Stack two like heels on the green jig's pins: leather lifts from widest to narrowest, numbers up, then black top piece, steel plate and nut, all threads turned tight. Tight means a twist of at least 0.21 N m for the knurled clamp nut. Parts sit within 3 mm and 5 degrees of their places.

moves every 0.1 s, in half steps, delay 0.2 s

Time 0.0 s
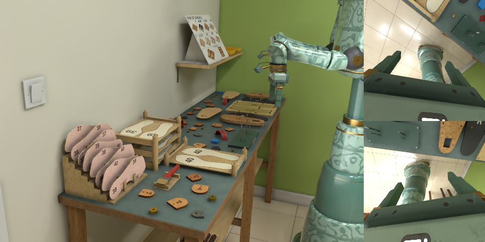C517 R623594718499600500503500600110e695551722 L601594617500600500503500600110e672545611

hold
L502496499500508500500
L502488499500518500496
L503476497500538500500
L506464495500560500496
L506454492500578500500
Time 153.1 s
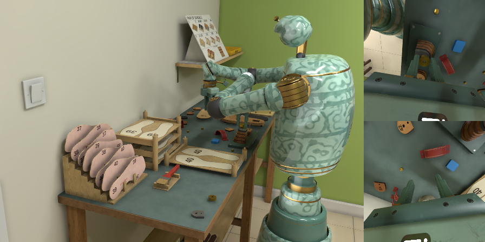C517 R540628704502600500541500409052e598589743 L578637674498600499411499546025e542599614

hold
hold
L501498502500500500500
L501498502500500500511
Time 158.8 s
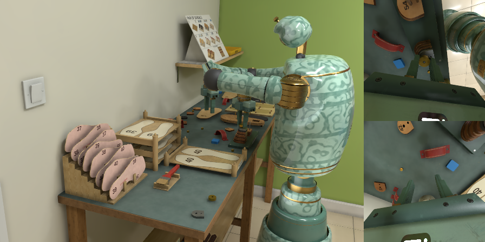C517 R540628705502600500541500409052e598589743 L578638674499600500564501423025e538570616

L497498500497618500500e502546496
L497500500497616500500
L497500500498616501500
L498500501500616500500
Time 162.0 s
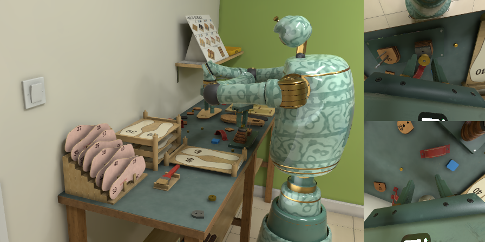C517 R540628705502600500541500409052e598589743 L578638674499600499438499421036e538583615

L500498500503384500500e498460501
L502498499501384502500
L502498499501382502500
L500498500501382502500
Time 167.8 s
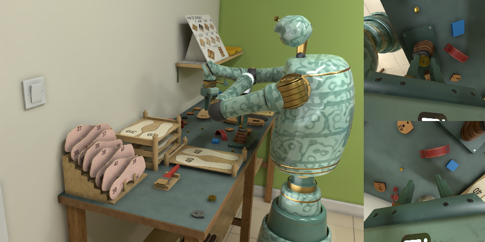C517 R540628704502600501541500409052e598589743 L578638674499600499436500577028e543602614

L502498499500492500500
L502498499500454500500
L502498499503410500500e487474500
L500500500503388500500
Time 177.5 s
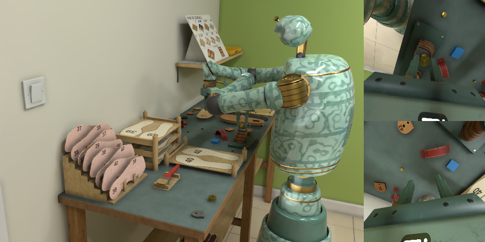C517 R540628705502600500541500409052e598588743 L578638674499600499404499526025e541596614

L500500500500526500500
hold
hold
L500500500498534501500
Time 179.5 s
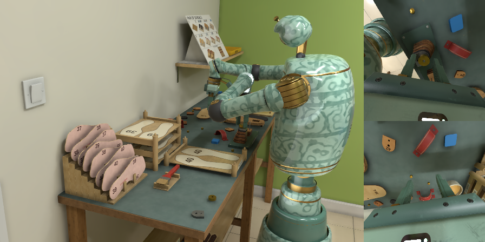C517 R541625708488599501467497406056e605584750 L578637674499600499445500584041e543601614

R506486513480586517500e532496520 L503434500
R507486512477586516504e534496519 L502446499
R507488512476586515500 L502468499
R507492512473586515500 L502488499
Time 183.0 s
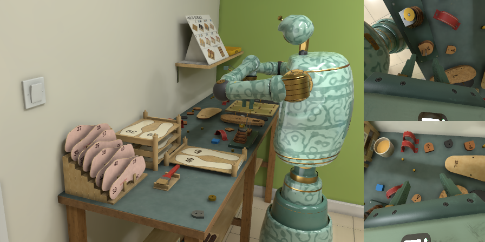C517 R557619746437578500499500600074e648584787 L588621700499600499445500584041e550586641

B500444501
B500444501
B500445500
B500446500
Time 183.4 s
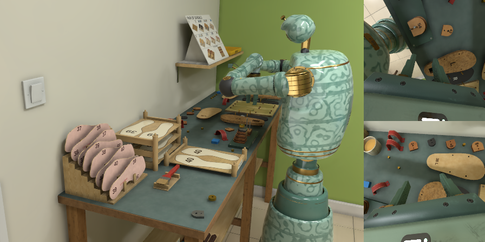C517 R566619767437578499499500600074e656584808 L597621721499600499445500584041e558586661

B500448500
B500450501
B500454501
B501458501
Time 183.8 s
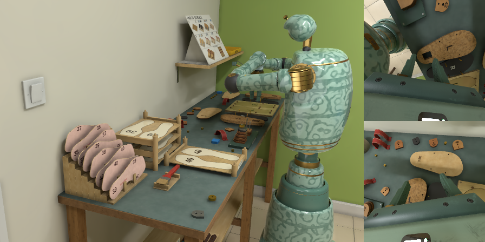C517 R574619787437577499499500600074e665584829 L605621742499600499445500584041e566586682

B501463500
B500469500
B500474500
B500480500
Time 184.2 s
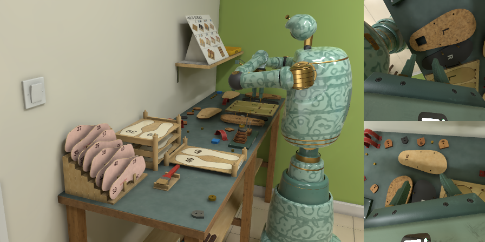C517 R580619803437578499499500600074e671584846 L611621758499600499445500583041e573586699

B500486500
B500493500
hold
hold
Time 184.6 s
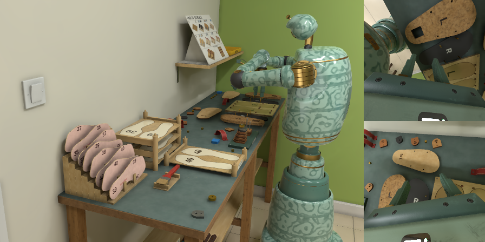C517 R583619810437577499499500600074e674584854 L614621765499600499445501583041e576586707

hold
hold
hold
R500504500 L500504500e496494498
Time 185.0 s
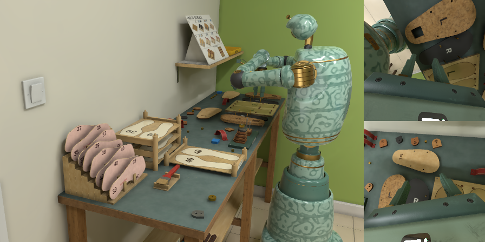C517 R583619810437578499499500600074e674584854 L614621765499600499445500583041e576586707

R499518498e497528500 L499518498e489492499
R500536500e496550501 L500534500e482498500
R500552500499500498500e494562502 L500550500499500498500e481510503
R500556500e495562504 L498554501e481520503
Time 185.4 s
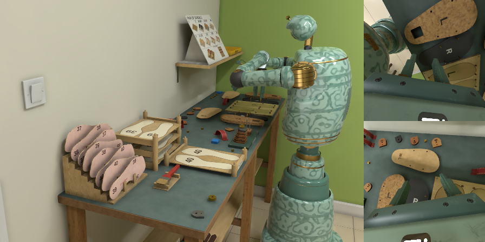C517 R583621810437578499499500600074e674586854 L614624765499600499445500583041e575585707

R500550500e495558504 L500550500e483524504
R500546500e494554505 L502546499e484526506
R502544499e494554505 L502544499e485524507
R502542499e494552505 L502542499e485522507
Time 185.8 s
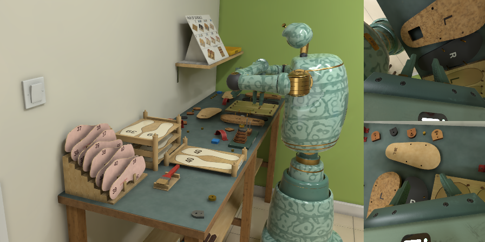C517 R582633810437578499499501600074e673599855 L614635765500600499445501583041e572589708

R502534499e494548505 L502534499e486516509
R502522499501500502500e492540506 L502522499e488508507
R502506499e495524504 L503508500501500502500e494496505
Le498492501
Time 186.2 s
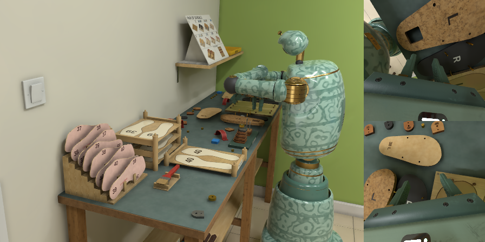C517 R582641810437578499499500600074e672610856 L614643765500600498445501583041e569594709

L503498497
hold
hold
R487502506 L489500499502490499500
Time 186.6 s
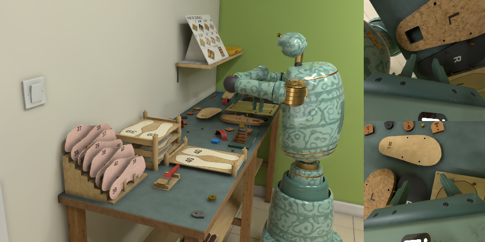C517 R583641810437577499499500600074e671613856 L614643765499600499445500583041e568593710

R469500513 L479496497503474500500
R438500526 L458494494506452500500
R413500536 L440494491507434499503
R392500546 L426494489510420497500
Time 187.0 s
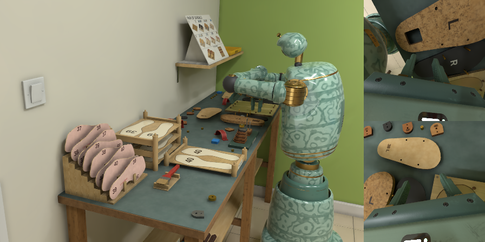C517 R578641812437578499499500600074e670613856 L611643764499600500435499576041e567592708

R382502549 L419492487510410497500
R382508549 L417490489510406494500
R388516547 L417490489512406493504
R407518539 L416490487511408491500
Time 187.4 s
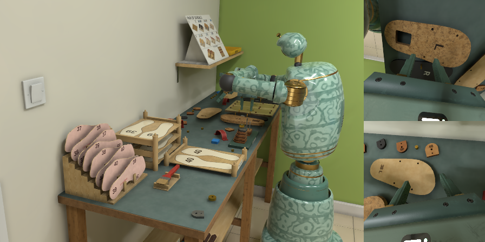C517 R556642821437578499498500600074e656617852 L595642762499600507404497526044e562588697

R431516530 L416490487511408491500
R463508518 L419490487511410488500
L419490487511410485504
L419492487511410485500
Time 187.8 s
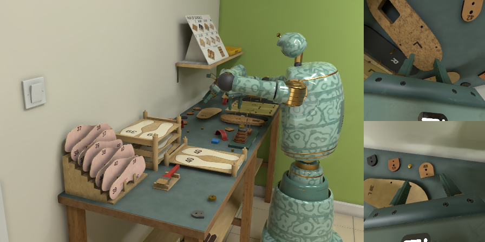C517 R538645829437578499499500600074e642619845 L578640760499599514408505461048e558585684

R502500499 L417494489510410484500
L417496489510410481500
L419500487512410480504
L420502486512410480500
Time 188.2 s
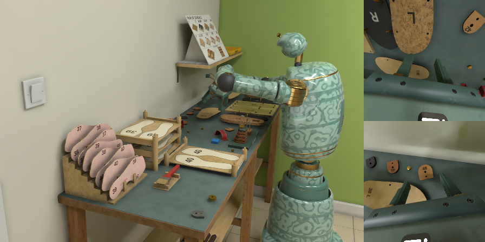C517 R538645829437578499499500600074e641619845 L560639757499598521452518414052e557584674

L420504486510410478500
L420504489511410475500
L420506489511410473503e500500487
L420506489512412471500e499500493
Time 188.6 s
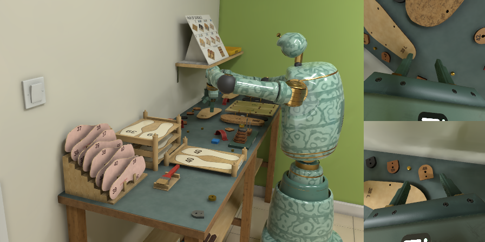C517 R537645829437578499499500600074e641619845 L544639754499596528517528405056e556584668

L420504489511412470500e500500497
L422504488511414470500
L422504488511416470504
L423504489513420468500
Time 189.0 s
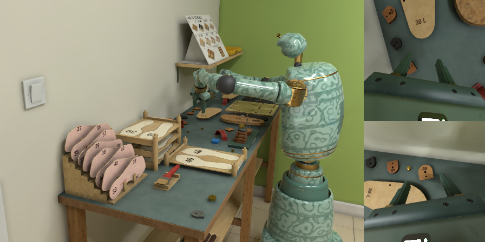C517 R537645829437578499499500600074e641620845 L527641752499594535575523439059e556585667

L426504489511428470500
L440504491509442474500
L454502492507456481500
L476500497504476489500
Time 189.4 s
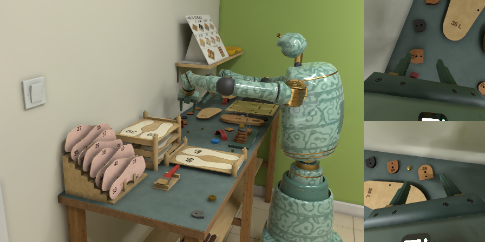C517 R537646829437578499499500600074e641620845 L511642750499591542599506489063e556587669

L492500499
hold
L502498499500500503500
hold
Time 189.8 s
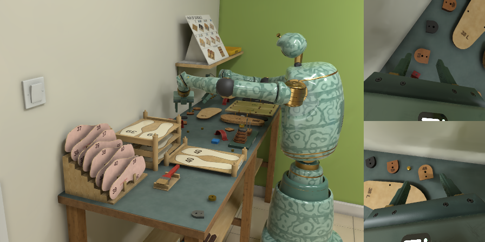C517 R537646829437578499499500600074e641620845 L506642749499590544600499505063e556589672

L502498499
hold
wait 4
R496502501 L500508500
R491506502 L498520504e501504507
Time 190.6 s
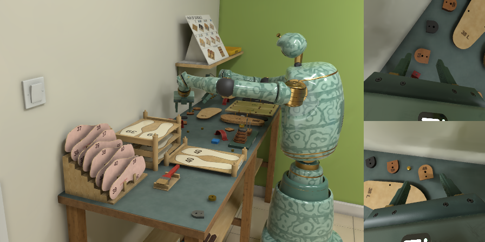C517 R537646829437578499499500600074e641620845 L506642749498590543600500505063e556589671

R483512504 L496536508
R477518507 L496548511
R470524507500502500500 L497554513
R470528507 L497550513
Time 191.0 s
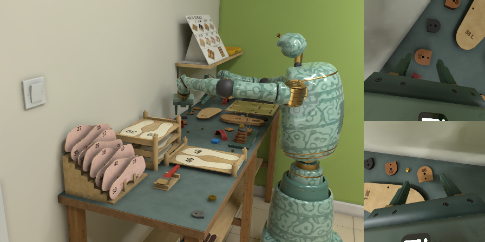C517 R535648830437578499499500600074e640620844 L506648750498590543600500504063e556590673

R474526506 L499540508
R478526505500500500500 L501530507
R486524502 L501522504
R490522501 L501516504500500500460
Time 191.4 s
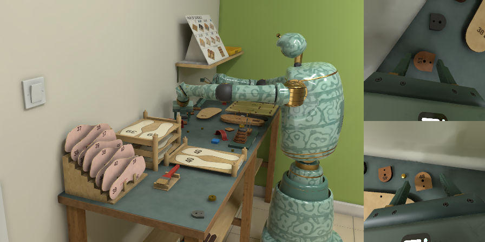C517 R529653831437578500500500600074e635622840 L505658752498590543600500505063e556597677

R494518500 L501508502500500500460
R494512500500500500460 L501504502500500500460
R497508500500500500460 L503504500500500500490
R499502498500500500460 L503502500500500500490
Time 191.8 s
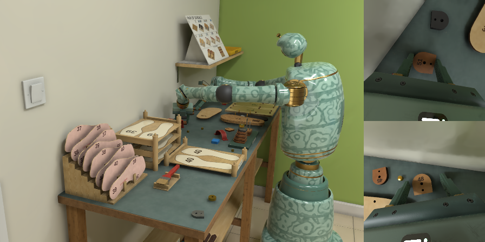C517 R526658831437578500499500600073e633623837 L505660753498590544600500505052e556599678

R502502499500500500490 L501504502500500500490
R502502499500500500490 L501502502
R500502500500500500490 L502498499
R500502500 L500490497
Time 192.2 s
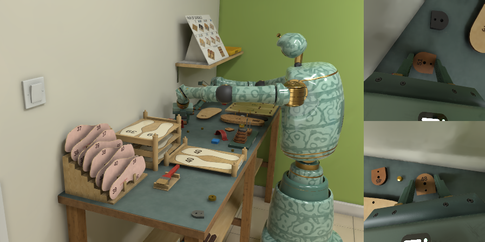C517 R526658831437578500499500600047e633624837 L505660753498590544600500505052e556599678

R503496500 L500472494
R506490500 L502456490
R512476498 L508442485e499460474
R516466497 L516434479
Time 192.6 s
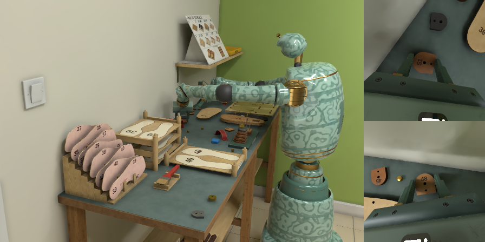C517 R526658831437578500499500600047e633624837 L505657752498590544600500505052e556597677

R523460496 L535442473
R529460494 L552458469
R534460484499502498500 L561476470
R538462473499504498500 L559490474
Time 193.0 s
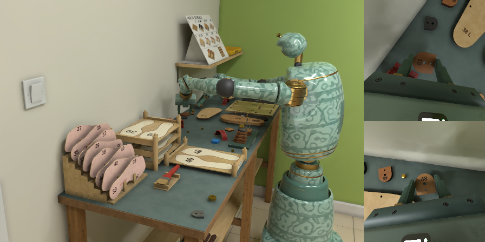C517 R530651831437578500500500600047e635622840 L510645748497590544600500505052e556589669

R541464452499510498500 L538498483
R544468431500514497500
R546472409500518497500
R547476395500522497500
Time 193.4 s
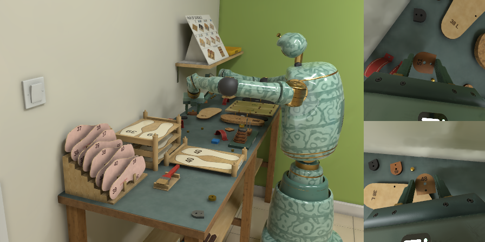C517 R538644824438578503505500600047e639619843 L519643743498590544600500505052e557585658

R550484385499524498500
R550494385499526498500
R549504388500524500500
R546510393501522502500
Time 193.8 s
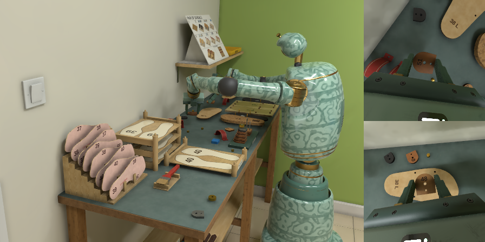C517 R548640802439578512520500598047e635618841 L519643743498590544600500505052e557585658

R539510410501520502500
R530508433500516500500
R517504462
hold
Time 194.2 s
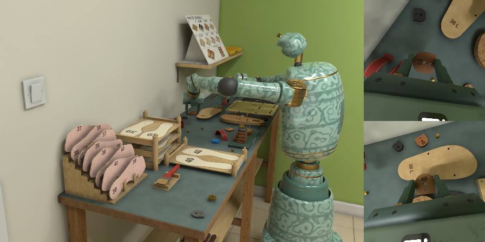C517 R556642783441578522535500594047e625617833 L519643743498590544600500505052e557585658

hold
hold
R502498499 L502496499
R502488499e500472503 L503486500e502504499
R502470499501500502500e504446502 L503470500e506508498
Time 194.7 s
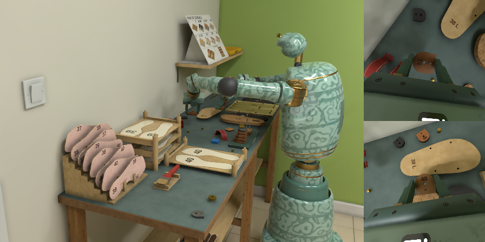C517 R558642780442578523537500593047e622616830 L519643743498590544600500505052e557585658

R503452497e510430499 L502452499501500502500e510504499
R504444499e512428498 L503442497e513494503
R503446500e512434498 L503444500e511488507
R501450502e510442497 L501454502e511486509
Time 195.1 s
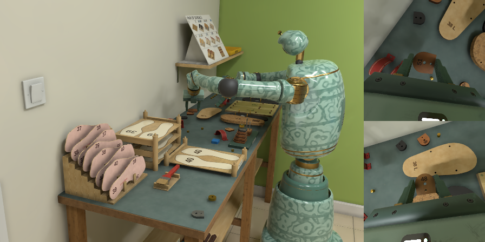C517 R558637779441577524537500593047e622607830 L519637743498590544600500504052e558586657

R500458500e512452495 L500462500e511484509
R502460499e512454495 L500460500e512482511
R502462499e510456494 L500460500e513482512
R500466500e510458494 L500466500e513486512
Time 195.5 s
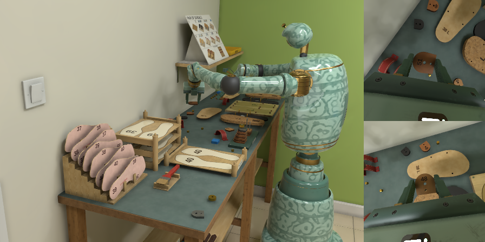C517 R558626779441578523537500593047e625594829 L519627743498590544600500505052e560583659

R500480500e510470494 L500482500e512496514
R500494500 Le506506510
L500502500
hold
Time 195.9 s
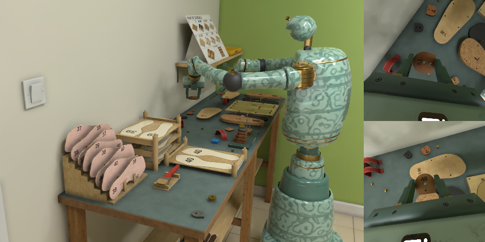C517 R558620779441578524537500593047e627586828 L519620743498590544600500504052e563580662

hold
L503494500499500498500
B497501500
B488506500
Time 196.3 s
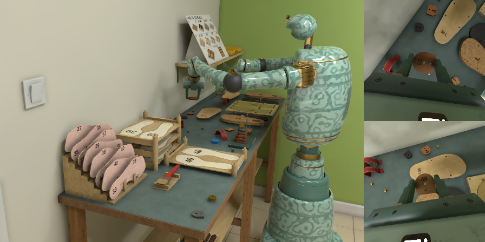C517 R558620779441578523537500593047e627586828 L519621744498590544600500505052e563581662

B474512501
R506494495500500500500 B462517501
B456519501
L505496496 B458519501
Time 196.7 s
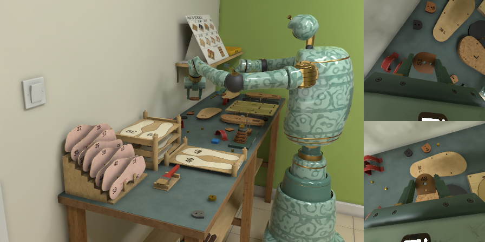C517 R561621776442578523537500593047e631586824 L522621740499590543600499505052e567581659

B466515501
B480509500
R497502503 L498502504500500500500
hold
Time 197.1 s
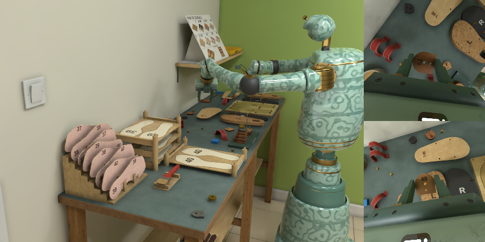C517 R575620762441578523537500593047e644586811 L536620725498590544600500505052e580581645

hold
hold
hold
hold
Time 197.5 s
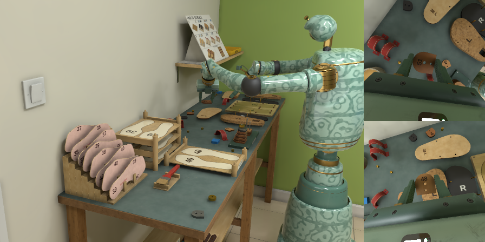C517 R575620761442578523537500593047e645586810 L537621725498590543600500505052e581581644

hold
L515500496500504500500
L532502489500508500500
L557504478500512500500
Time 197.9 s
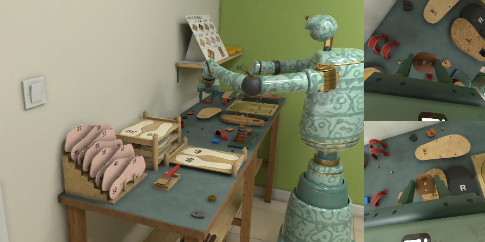C517 R575620761442578523537500593047e645586810 L537621725498590544600500505052e581581643

L578508471497518500500
L597510463497522500500
L608512461499526498500
L613512460500528497500
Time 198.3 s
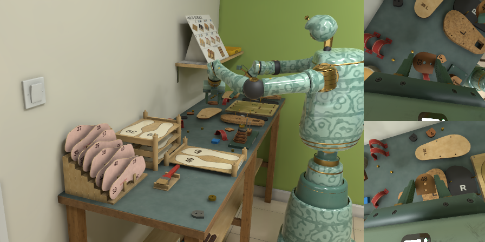C517 R575620761442578523537500593047e645586810 L547622721501590543600501497052e582583635

L614512459500528497500
L610510460500526497500
L604510462500524497500
L588510468502522499500
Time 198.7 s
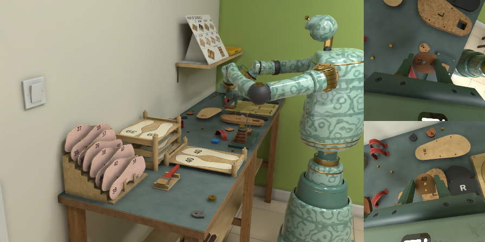C517 R575620761442578523537500593047e645586810 L570624713509590542598501479052e586585621

L569508476500518500500
L538504486
L515500496
hold
